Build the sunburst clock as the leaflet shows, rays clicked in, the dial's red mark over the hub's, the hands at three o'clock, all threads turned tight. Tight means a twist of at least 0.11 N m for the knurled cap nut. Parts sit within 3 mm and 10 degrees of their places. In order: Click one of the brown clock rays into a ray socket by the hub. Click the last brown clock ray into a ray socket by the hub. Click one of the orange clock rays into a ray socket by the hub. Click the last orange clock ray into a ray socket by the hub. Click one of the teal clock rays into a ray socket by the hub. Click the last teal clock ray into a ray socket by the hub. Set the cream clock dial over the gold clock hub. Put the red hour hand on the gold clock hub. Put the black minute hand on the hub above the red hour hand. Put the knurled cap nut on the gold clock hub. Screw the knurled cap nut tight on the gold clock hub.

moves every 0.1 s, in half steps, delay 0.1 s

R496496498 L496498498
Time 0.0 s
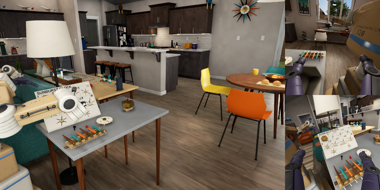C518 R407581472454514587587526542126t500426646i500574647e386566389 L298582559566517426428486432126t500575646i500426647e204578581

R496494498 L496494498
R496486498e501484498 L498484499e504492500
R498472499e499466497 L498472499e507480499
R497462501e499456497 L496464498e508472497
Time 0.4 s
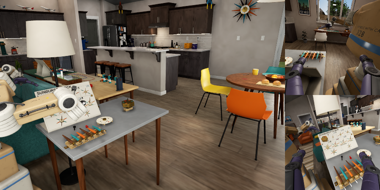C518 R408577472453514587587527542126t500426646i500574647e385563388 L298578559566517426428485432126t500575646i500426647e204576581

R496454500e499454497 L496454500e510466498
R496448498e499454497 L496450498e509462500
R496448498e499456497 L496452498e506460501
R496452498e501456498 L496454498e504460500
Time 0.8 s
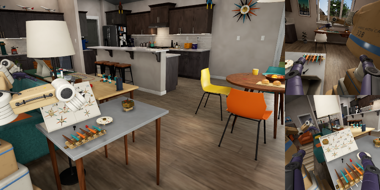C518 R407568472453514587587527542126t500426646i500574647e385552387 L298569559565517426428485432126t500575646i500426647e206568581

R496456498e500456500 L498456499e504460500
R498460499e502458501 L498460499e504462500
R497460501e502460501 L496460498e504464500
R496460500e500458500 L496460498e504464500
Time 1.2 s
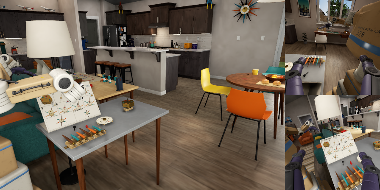C518 R407558473453514587587527542126t500426646i500574647e385543387 L298559559566517426428486432126t500575646i500426647e206560580

R496460498e500458500 L496460498e504462500
R496456498e500458500 L496456500e504460500
R496456498e500458500 L496458500e504462500
R496458498e500458500 L496460498e504464500
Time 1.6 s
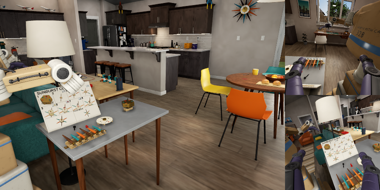C518 R407550472453514587587527542126t500426646i500574647e384534387 L298552559565516426428485433126t500575646i500426647e207552580

R498456499e502458501 L496458498e504462500
R498458499e502458501 L496458498e504462500
R496458500e500458500 L498460499e504462500
R496460500e500458500 L498462499e504464500
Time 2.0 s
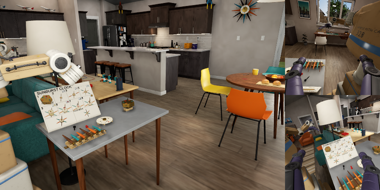C518 R407541473453514587587527542126t500426646i500574647e384524386 L298542559566517426428486432126t500575646i500426647e208543580

R496466498e500460500 L496466498e505466498
R496474498e502464501 L496476498e504472497
Re502478501 L496486498e505484498
hold
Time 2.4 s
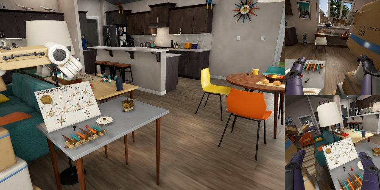C518 R407537472453514587587527542126t500426646i500574647e384517386 L298538559566516426428486432126t500575646i500426647e208538580

hold
hold
hold
hold
B499497500
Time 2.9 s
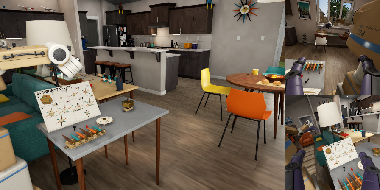C518 R407537472453514587587527542126t500426646i500574647e384517386 L298538559566517426428486432126t500575646i500426647e208538580

B498493500
B497490500
B496486501
B495482501
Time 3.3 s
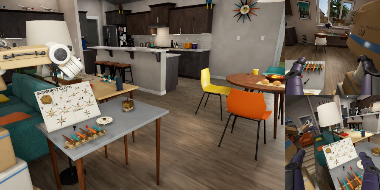C518 R410537470453514587587527542126t500426646i500574647e387517383 L301538556566516426428486432126t500575646i500426647e211538576

B494478501
B493475500
B493472501
B492468501
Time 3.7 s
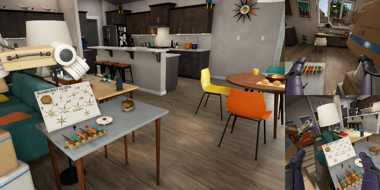C518 R419537461453514587587527542126t500426646i500574647e396517376 L310538547566516427428486432126t500575646i500426647e219538569

B490465501
B489463501
B489459501
B489457501
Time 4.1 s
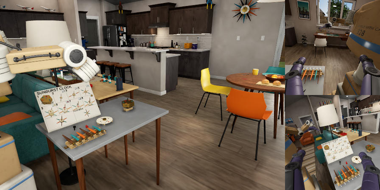C518 R432537449453514587587527543126t500426646i500574647e408517364 L322538535566517427428486432126t500575646i500426647e231538556

B487454501
B486452502
B486450502
B486448502
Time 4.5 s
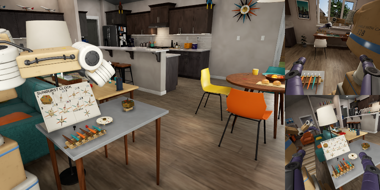C518 R446537436452514587586527543126t500426646i500574647e424517350 L336538522566516427428486432126t500575646i500426647e246538541

B486447501
B485446501
B485445502
B485444502
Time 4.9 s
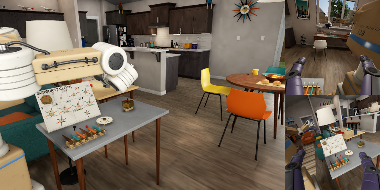C518 R464537420452514587586527543126t500426646i500574647e442517333 L353538505567517427429485431126t500575646i500426647e263538524

B484443502
B484443502
B484442502
B485444501
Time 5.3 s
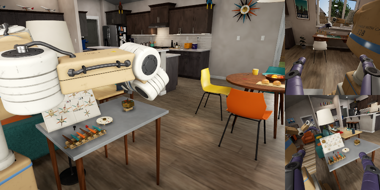C518 R485537401452514586586527544126t500426646i500574647e461517316 L374538485567517428429486431126t500575646i500426647e281538506

B485443501
B485444502
B485447502
B485447501
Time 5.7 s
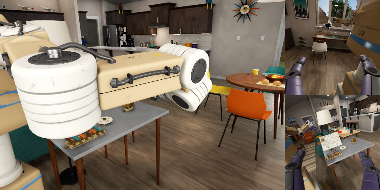C518 R503537384451514586586527544126t500426646i500574647e480517300 L392538468567517428430486431126t500575646i500426647e299538488

L493498501 B486448501
B487450502
B487452502
B487454501
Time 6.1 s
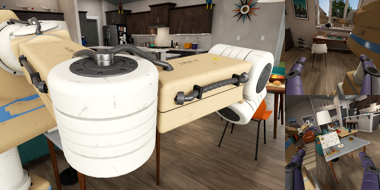C518 R518537371451514586585527545126t500426646i500574647e497517285 L406538455568517428430485430126t500575646i500426647e316538472

B488456501
B489459501
B489462501
B490464501
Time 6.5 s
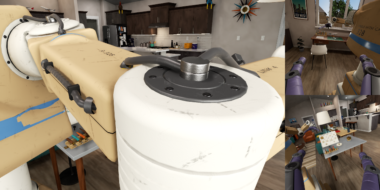C518 R533537358450514586585527545126t500426646i500574647e512517272 L421538441568517429430485430126t500575646i500426647e329538459

B492469501
B492472501
B493475501
B494479501
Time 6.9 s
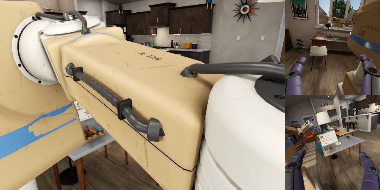C518 R541537350450514586585527545126t500426646i500574647e521517263 L429538433568517429430485430126t500575646i500426647e338538450

B495482501
B496486500
B497490500
B499494500
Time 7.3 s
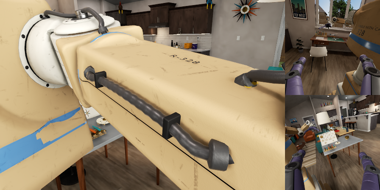C518 R547537346450514586585527545126t500426646i500574647e526517259 L434538428568517429430485430126t500575646i500426647e343538445

hold
B501499500
B503500501
B506500501
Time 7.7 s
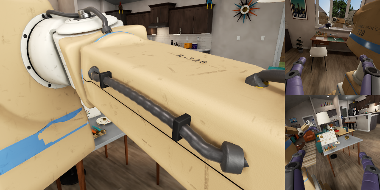C518 R547537346450514586585526545126t500426646i500574647e527517259 L434538429568516429430486430126t500575646i500426647e344538445

B509500500
B512499500
B515499501
B517499501
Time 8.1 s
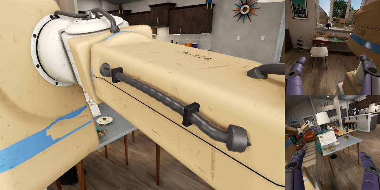C518 R550537352450514585585527546126t500426646i500574647e530517264 L438538434569517429431485430126t500575646i500426647e347538450

B519499501
B523499501
B525499501
B527498501
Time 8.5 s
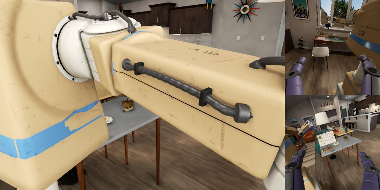C518 R555537361450514585585527546126t500426646i500574647e535517273 L442538443569517429431486429126t500575646i500426647e351538458

B529498501
B531498501
B533498502
B536498502
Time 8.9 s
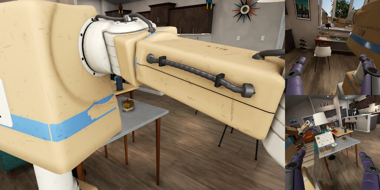C518 R561537372449514585585527546126t500426646i500574647e542517285 L448538453569517430431486429126t500575646i500426647e357538469

B538498502
B540498501
B542498502
B542498502
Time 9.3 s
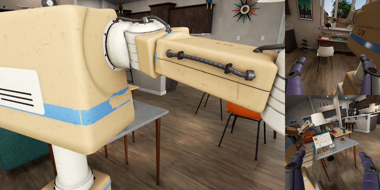C518 R570537388449514585584527547126t500426646i500574647e552517301 L456538469569517430431485429126t500575646i500426647e366538484

B544498502
B546498502
B547498502
B549497502
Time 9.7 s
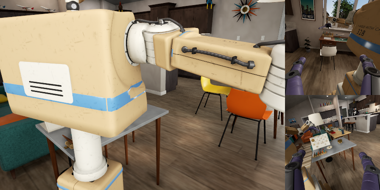C518 R579537406448514585584527547126t500426646i500574647e561517319 L465538486570517430432486428126t500575646i500426647e374538501

B548497502
B550497502
B552498502
B552498502
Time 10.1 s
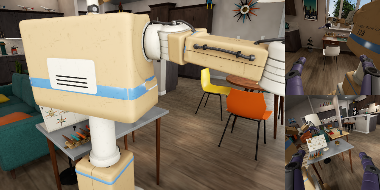C518 R591537428448514584584527548126t500426646i500574647e572517339 L476538508570517431432486428126t500575646i500426647e384538520

B551497503
B551497503
B550497502
B551497502
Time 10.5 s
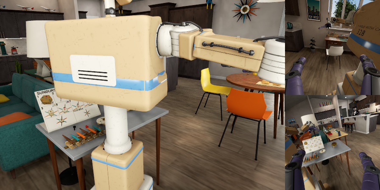C518 R601537447447514584583527548126t500426646i500574647e584517359 L485538525571517431433485427126t500575646i500426647e394538539

B551497502
B551498502
B550498502
B551497502
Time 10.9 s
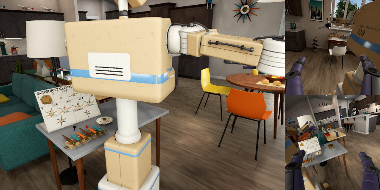C518 R612537470447514583583527549126t500426646i500574647e595517380 L496538548571516432433486427126t500575646i500426647e404538558

B548497502
B547498502
B548498502
B545498502
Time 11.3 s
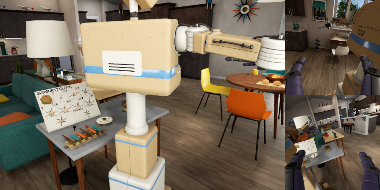C518 R622537489446514583583527549126t500426646i500574647e605517399 L505538567572517432434486426126t500575646i500426647e413538577

B544497502
B543497502
B541498502
B538498502
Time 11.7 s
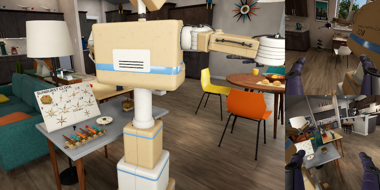C518 R630537507446514583582527550126t500426646i500574647e614517417 L514538583572517433434485426126t500575646i500426647e421538593

B537498502
B536498502
B533498501
B532498501
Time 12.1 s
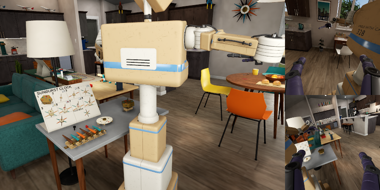C518 R637537521445514582582527550126t500426646i500574647e622517431 L520538597572516433435485426126t500575646i500426647e428538607

B529499501
B527499501
B524499501
B522499501
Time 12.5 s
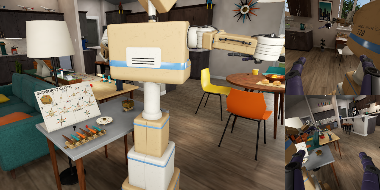C518 R642537532445514582582527551126t500426646i500574647e627517442 L525538607573517433435485426126t500575646i500426647e433538617

B520499501
B517499501
B514499501
B511499501
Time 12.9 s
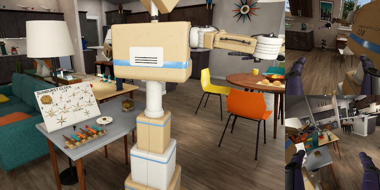C518 R645537538445514582582527551126t500426646i500574647e631517450 L528538614573517433435485425126t500575646i500426647e436538624

B508500500
B506500500
B504500500
hold
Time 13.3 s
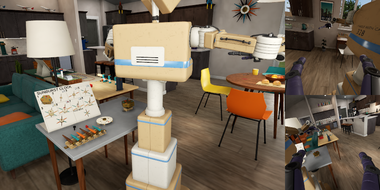C518 R646537540445514582582527551126t500426646i500574647e632517452 L528538615573517433435486425126t500575646i500426647e437538626

hold
hold
E501500
E512502
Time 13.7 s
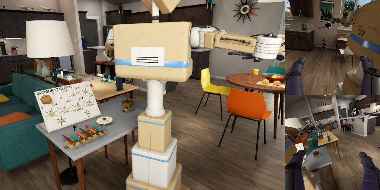C518 R646537540445514582582527551126t500426646i500574647e632517452 L528538615573517433435486425126t500575646i500426647e437538626

E533505
E562510
E592515
E619520
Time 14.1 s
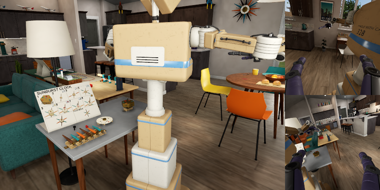C518 R646537540445514582582527551126t500426646i500574647e632517452 L528538615573517433435486425126t500575646i500426647e437538626

E641523
E655525
E662526
E661526
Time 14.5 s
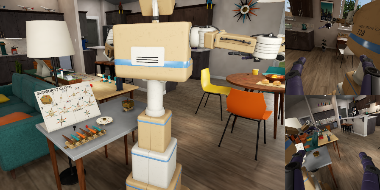C518 R646537540445514582582527551126t500426646i500574647e632517452 L528538615573517433435486425126t500575646i500426647e437538626

E654525
E637523
E613519
E584514
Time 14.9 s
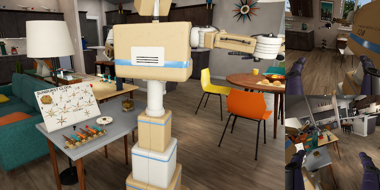C518 R646537540445514582582527551126t500426646i500574647e632517452 L528538615573517433435486425126t500575646i500426647e437538626

E552508
hold
hold
hold
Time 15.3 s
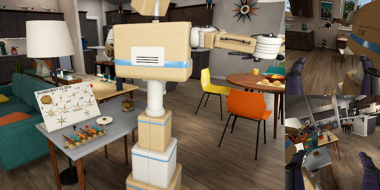C518 R646537540445514582582527551126t500426646i500574647e632517452 L528538615573517433435486425126t500575646i500426647e437538626

hold
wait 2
L500504500507500495500t500497500i500504500
L504514501513498490500t500488500i500512500e491500498
L510534503524496483500t500488500i500512500e483504492
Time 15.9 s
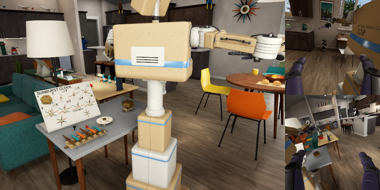C518 R646537540445514582582527551126t500426646i500574647e632517452 L529539616573517434435490425126t500572646i500429647e436538626

L513554503534494476500t500490500i500511500e484518485
L516576502545492469500t500493500i500511500e483528479
L517590501553492468500t500495500i500511500
L514600498559494467500t500495500i500511500
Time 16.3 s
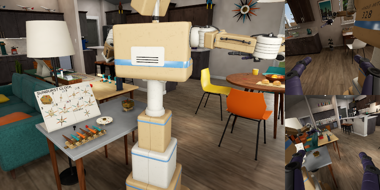C518 R646537540445514582582527551126t500426646i500574647e632517452 L534556617580520444441529425095t500558646i500446647e433543622

L509602495562494470500t500494500i500511500
L503604490564494474500t500493500i500511500
L498604483564496477500t500492500i500511500
L492600478563496481500t500492500i500512500
